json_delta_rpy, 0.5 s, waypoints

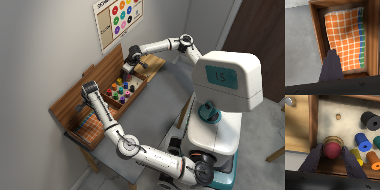R 587 -282 64, 25 -6 -97, 24 97 0, 54. L 591 95 131, 0 0 -100, 97 -24 0, 0. Base. Camera 200 529 1107, 19 -55 -81, -94 -34 1

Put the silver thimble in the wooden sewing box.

{"right": {"position": {"x": 0.1, "y": 0.1, "z": 34.6}}}
